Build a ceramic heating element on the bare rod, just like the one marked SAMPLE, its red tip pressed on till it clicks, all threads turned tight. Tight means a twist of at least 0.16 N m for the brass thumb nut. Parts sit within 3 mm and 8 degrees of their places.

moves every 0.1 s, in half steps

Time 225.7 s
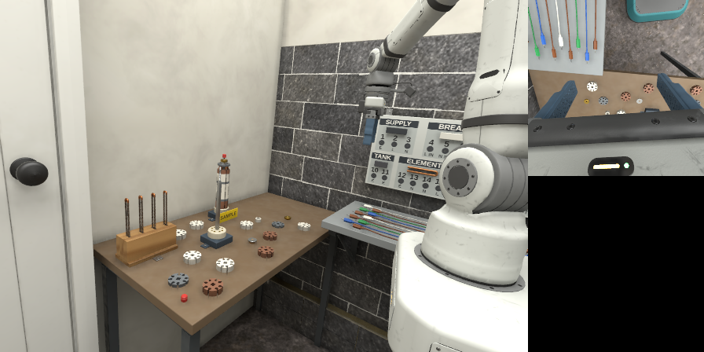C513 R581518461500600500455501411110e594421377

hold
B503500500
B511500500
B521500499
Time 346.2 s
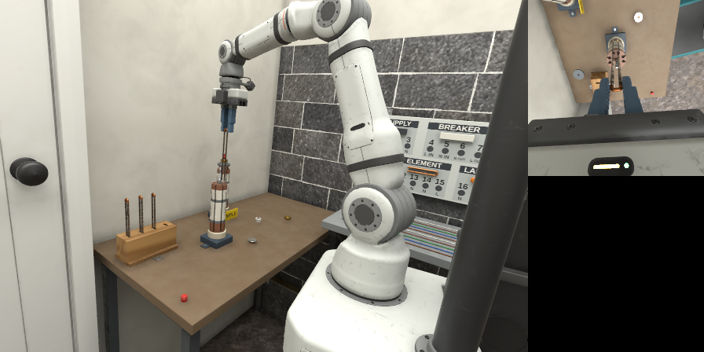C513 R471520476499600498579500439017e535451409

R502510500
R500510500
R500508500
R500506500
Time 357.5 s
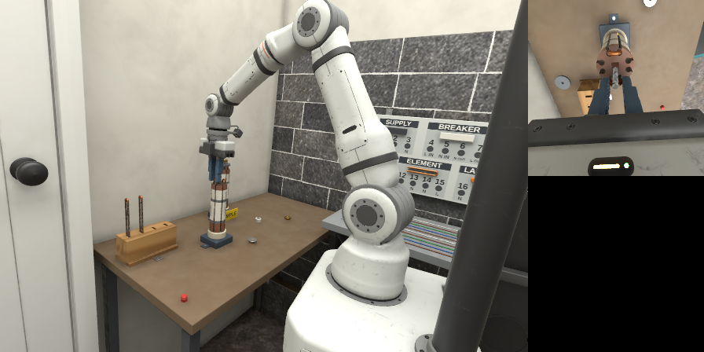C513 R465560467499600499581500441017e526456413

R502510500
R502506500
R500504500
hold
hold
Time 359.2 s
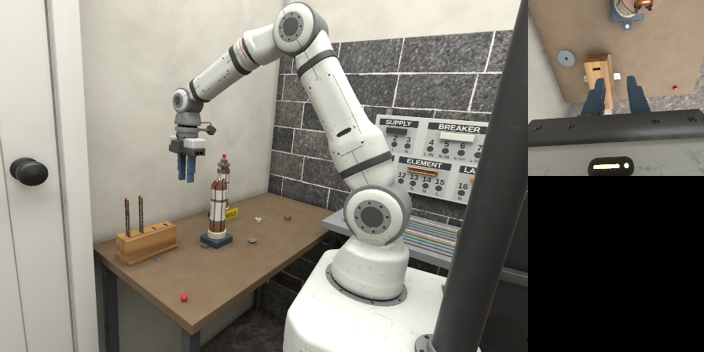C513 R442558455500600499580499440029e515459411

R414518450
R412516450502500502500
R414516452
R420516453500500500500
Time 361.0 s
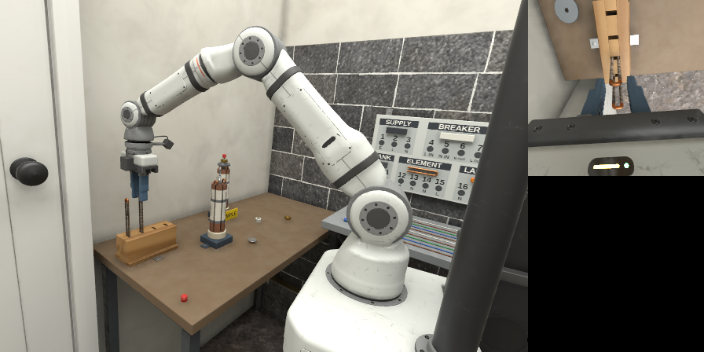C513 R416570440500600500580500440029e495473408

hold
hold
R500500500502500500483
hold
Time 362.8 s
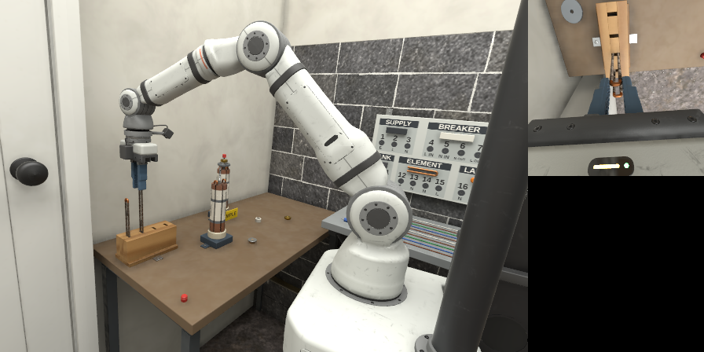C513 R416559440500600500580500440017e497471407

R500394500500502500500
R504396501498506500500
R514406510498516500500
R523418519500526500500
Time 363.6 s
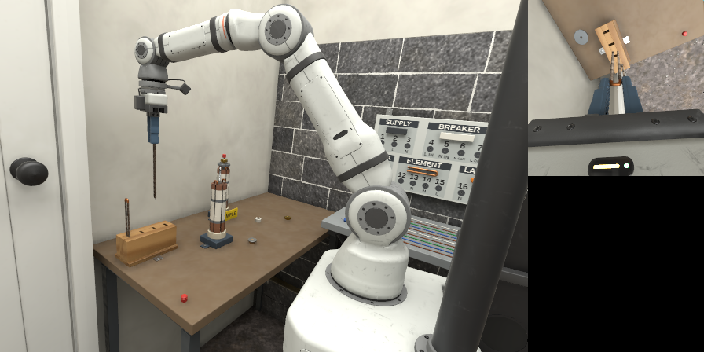C513 R425529446500600500554500416017e508463406

R532482524500536500500
R530486524502536500500
R530488524502536498500
R532486524500536498500
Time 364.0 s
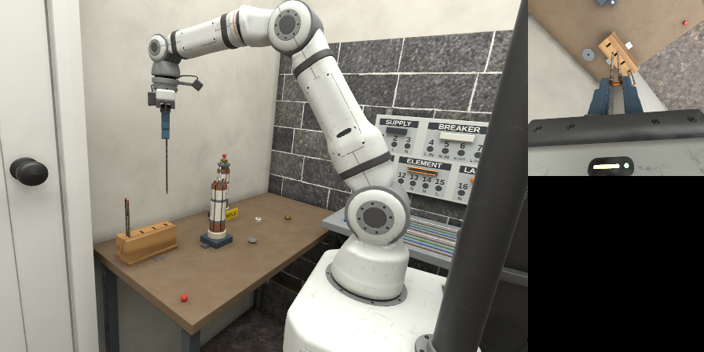C513 R431526451500600500529500404017e512460407

R532486524500536500500
R532488524500536500500
R534488523500536500500
R532486526500538500500
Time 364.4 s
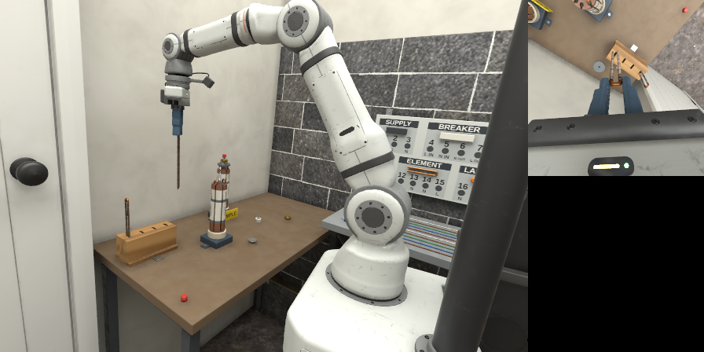C513 R438523457500600500502500400017e517458408

R532486524500538500500
R532488524500536500500
R532488524500536498500
R532486524500536498500
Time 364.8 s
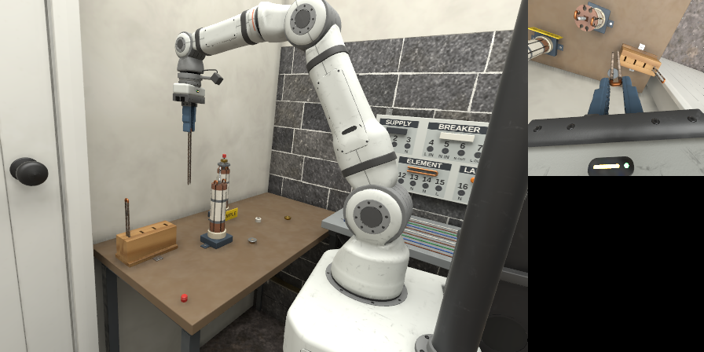C513 R445521462500600500474500404017e521456409

R532486524500536500500
R534486523502536500500
R532486524502536500500
R529488522500534500500
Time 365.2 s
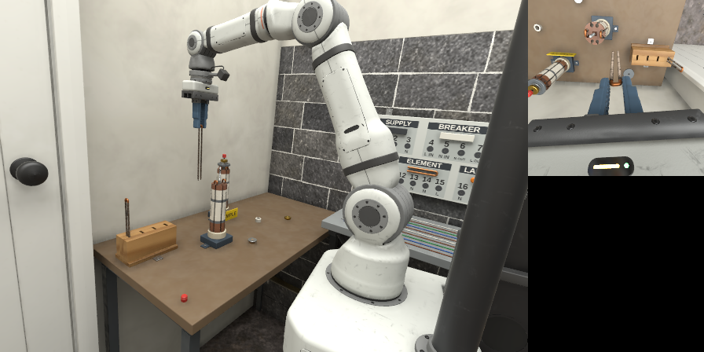C513 R452518467500600500449500414017e525455409

R523492517500526500500
R516494512500516500500
R509496505500508500500
hold
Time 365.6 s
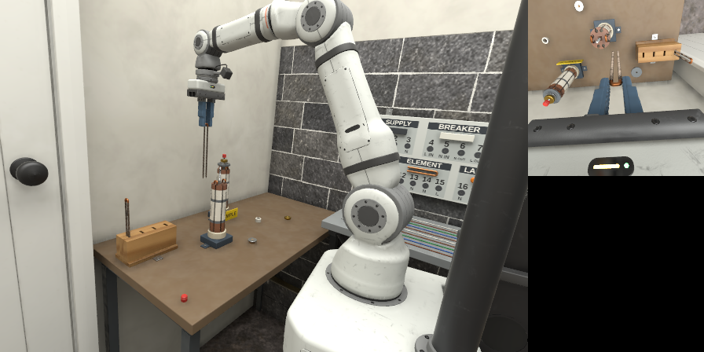C513 R455517469500600500440500420017e527454410

hold
hold
R514504510
R529506520500502500500
R538508523
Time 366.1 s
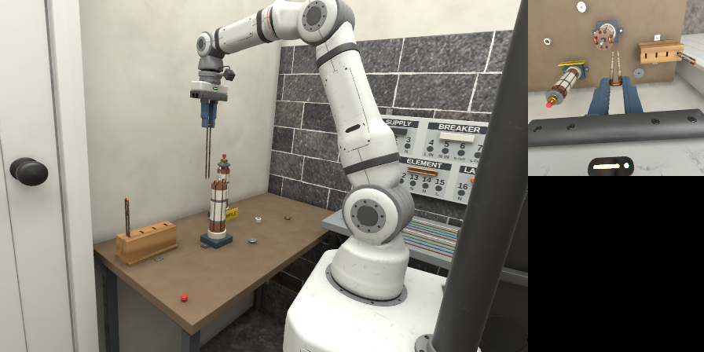C513 R458518471500600500439500421017e528453410

R535508521500504502500
R522510513
R511510506
R502510502
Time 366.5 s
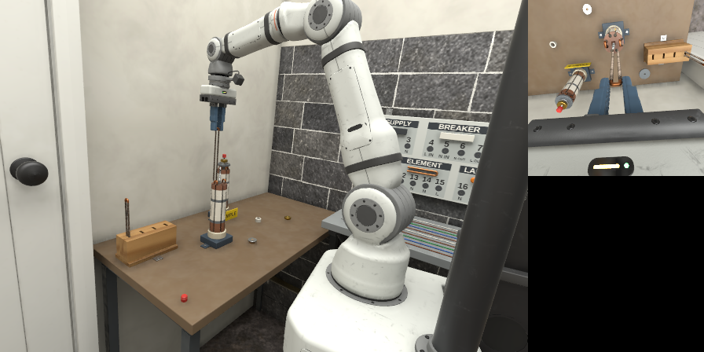C513 R463520474499600500438499422017e531453410

R500510500
R500512500
R500510500
R500506500
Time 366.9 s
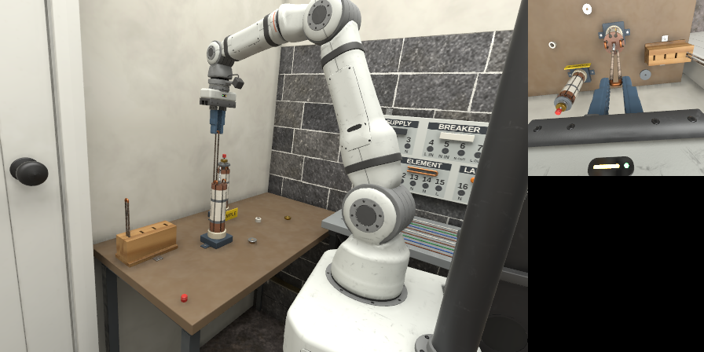C513 R463522474499600500438500422017e531453410

hold
hold
hold
R500514500
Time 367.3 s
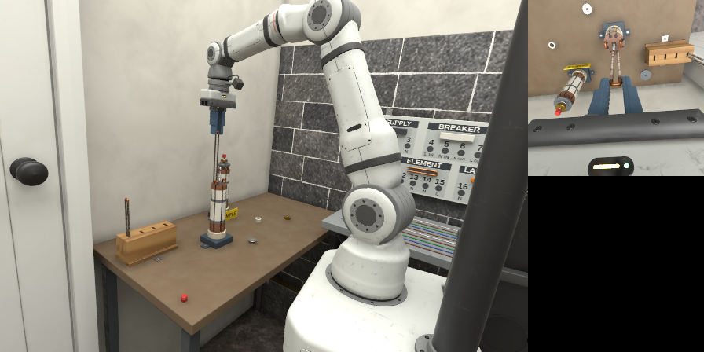C513 R463523474499600500438500422017e531453410

R500530500
R500550500
R502564500
R502576500
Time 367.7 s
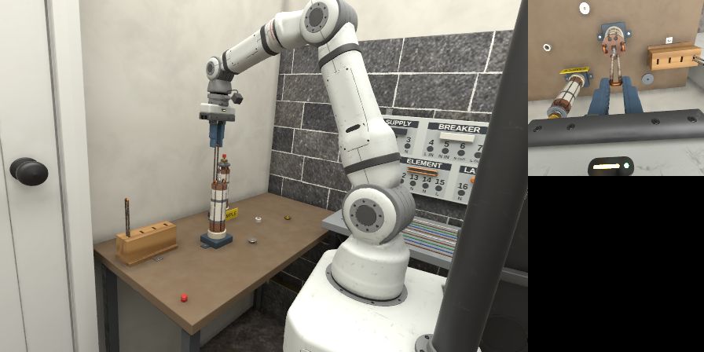C513 R463535474499600500438500422017e529454411

R502580500
R500582500
R500582500
R500574500
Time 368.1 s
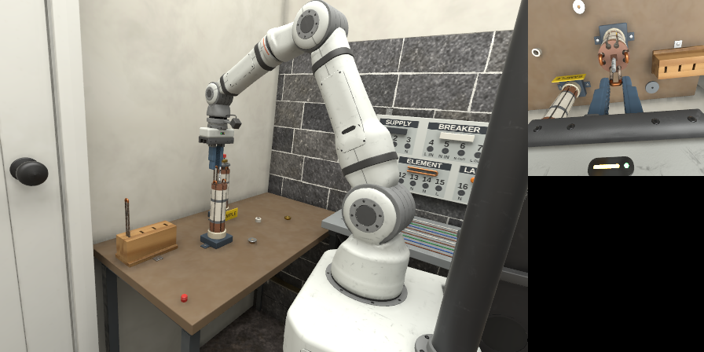C513 R463553474499600500438500421017e526456415

R502562500
R502538500
R500520500
R500510500
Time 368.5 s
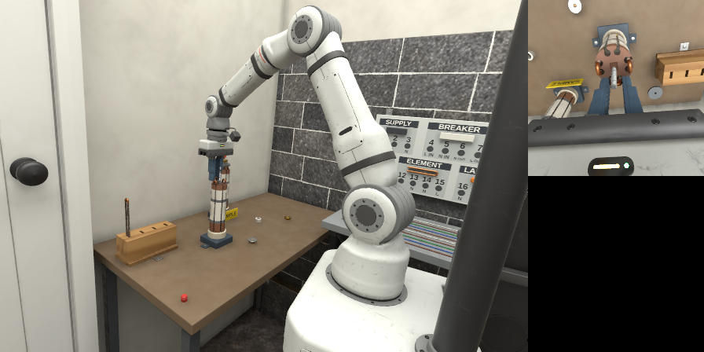C513 R463561474499600500438500421017e523458417

R500508500
hold
hold
R500500500500500500512
R500498500
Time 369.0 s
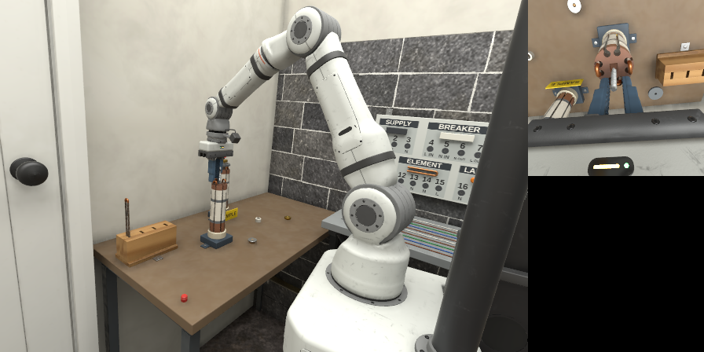C513 R463561474499600500438500421017e523458418

hold
R500494500
R502482500
R497470496500498500500
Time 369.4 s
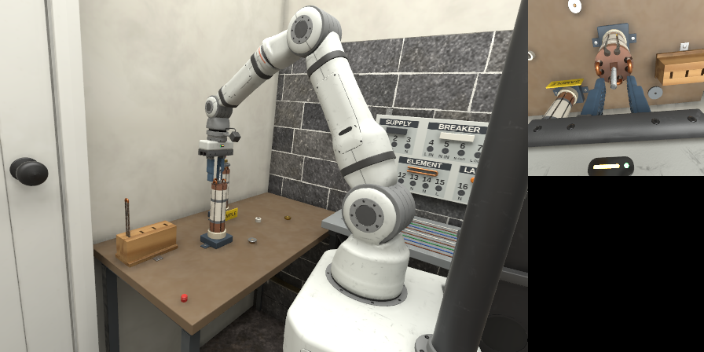C513 R463560474499600500438500421029e524458417

R484468486500486500500
R470478474500472500500
R461492469500466500500
R459502468500464500500
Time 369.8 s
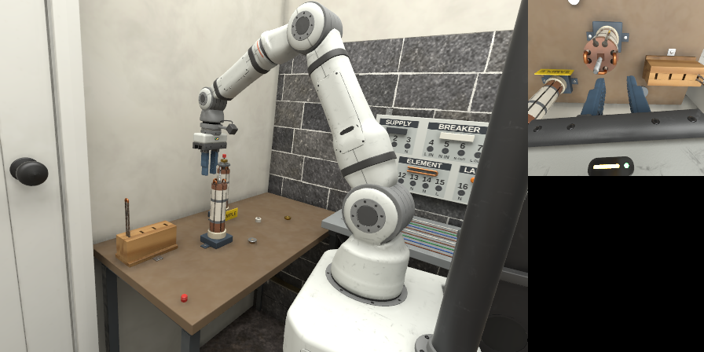C513 R458555470499600500452500412029e523457415

R457508466500462500500
R457508466500462500500
R457508466500464500500
R459508466500464500500
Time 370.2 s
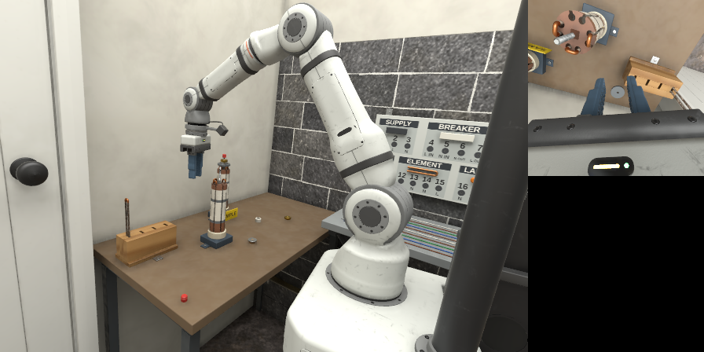C513 R448556463500600500479500402029e517459413

R459508466500462500500
R457506466500462500500
R457508466498464500500
R459508466498464500500
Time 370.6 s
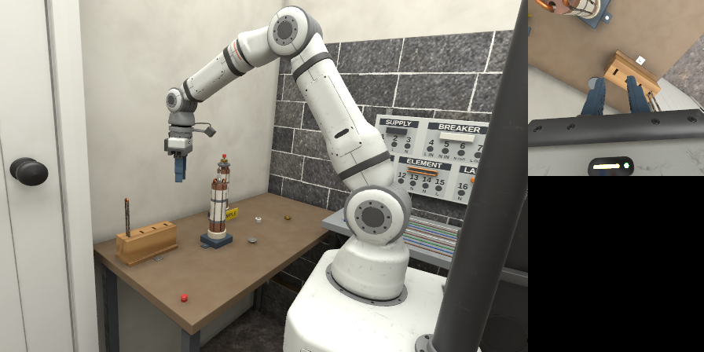C513 R439558455500600500507500400029e512462411

R459506468500462502500
R459508466500462502500
R457508466500464500500
R457508466500464500500
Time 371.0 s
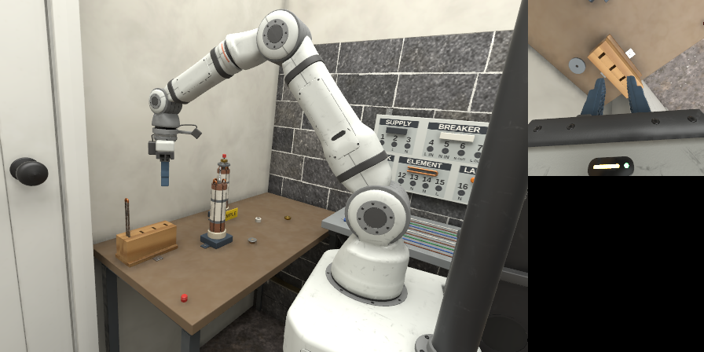C513 R430560448500600500534500406029e506464409

R457508466500462500500
R459506466500462500500
R459506466500464500500
R459506466500464502500
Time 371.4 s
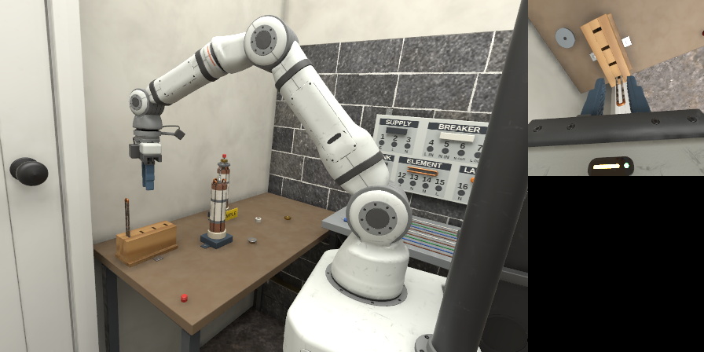C513 R420562440500600500559500420029e500468407

R459508468498464502500
R461508469498466500500
R468506476500474500500
R479502483500482502500
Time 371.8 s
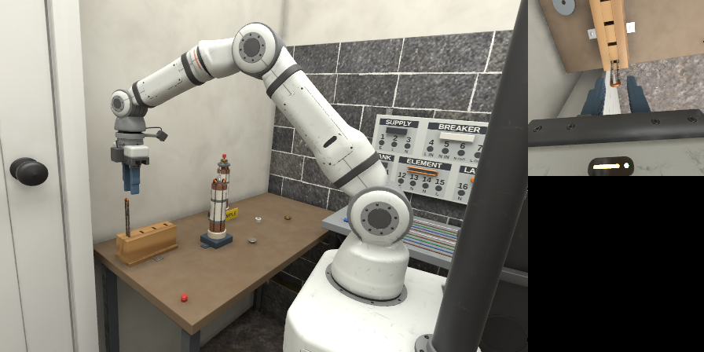C513 R412563434500600500577500436029e494472405

R493500491500490500500
R498500498
hold
hold
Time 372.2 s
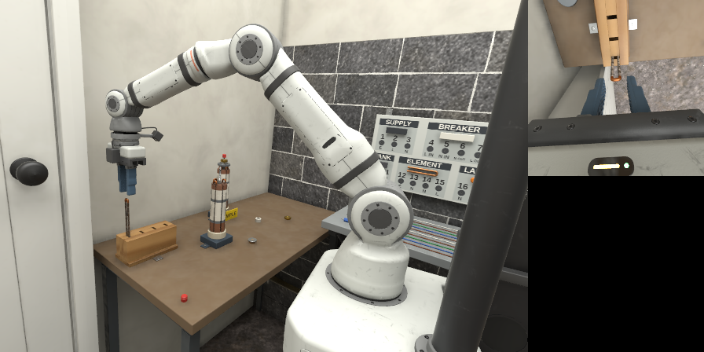C513 R411563433500600500580499440029e493473405

hold
hold
R500512502
R501524504500500502500
R500530502
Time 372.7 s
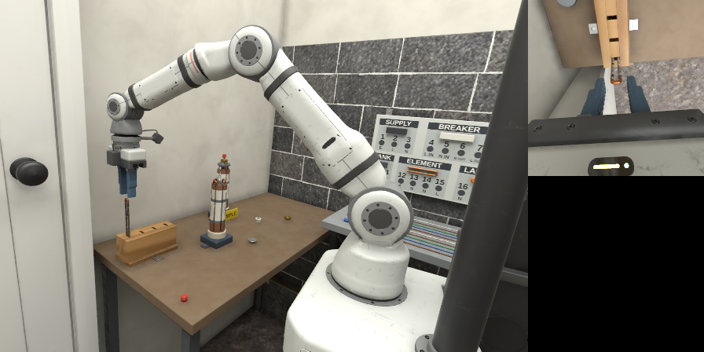C513 R411566433500600500580500440029e493474405

R502526500
R502516500
hold
hold
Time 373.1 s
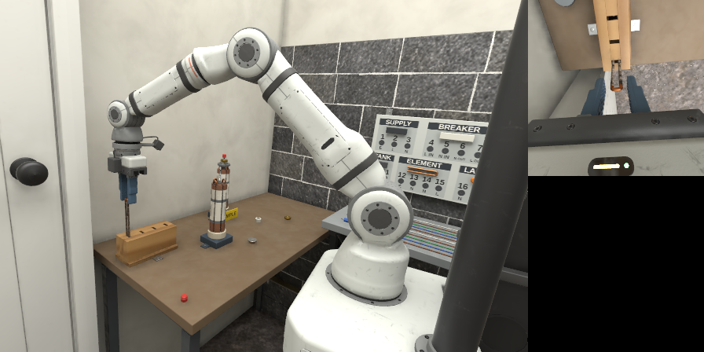C513 R411570433500600500580500440029e492474405

R500500500
R500500500500500500483
hold
hold
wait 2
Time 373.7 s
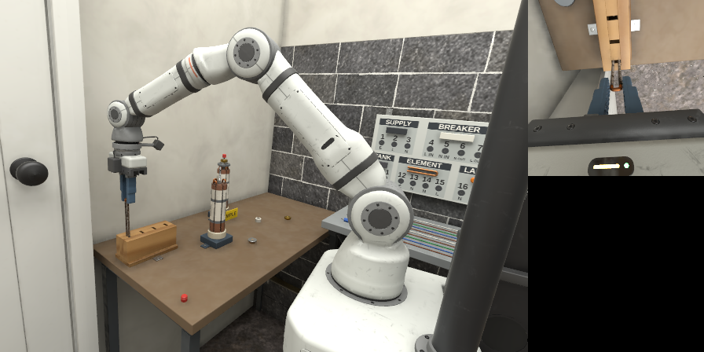C513 R411570433500600500580500440017e492475405

hold
hold
R500500500500500500493
R500500500500500500504
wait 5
R500482500
R500462500
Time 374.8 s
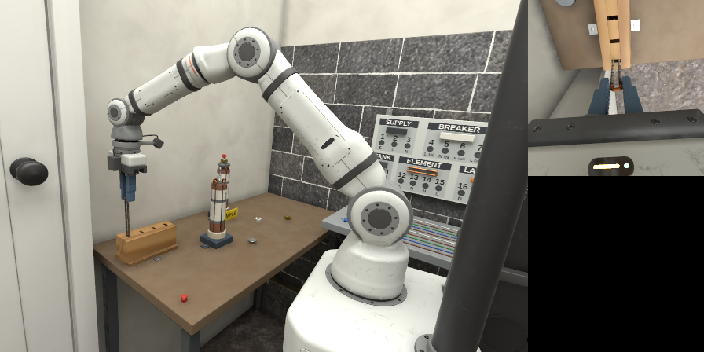C513 R411567433500600500580500440017e492474405

R502432500
R502408500
R502394500500502500500
R504394501500504500500
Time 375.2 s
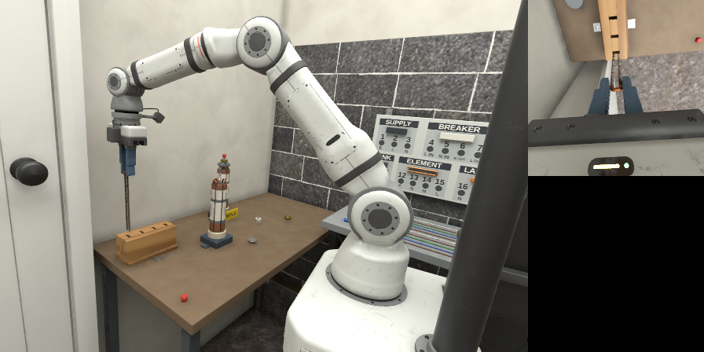C513 R411548433499600500579500439017e497470404

R517404508500514500500
R528416514500526500500
R537438517500534498500
R539458519500536498500
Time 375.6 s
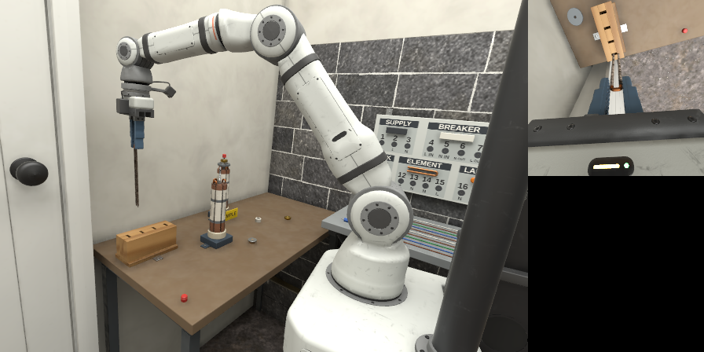C513 R418532436500600500565500424017e504464403

R537472519500536500500
R539480519500536500500
R539484519500538500500
R539486519500538498500
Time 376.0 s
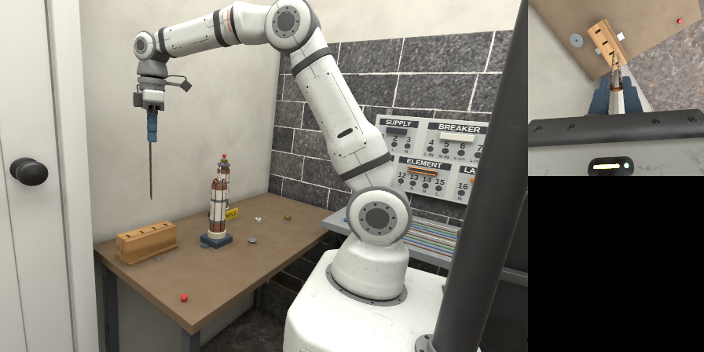C513 R426527441499600500541500409017e511460403

R539488519500536498500
R537488517500536500500
R539488519500536500500
R539486519500536500500
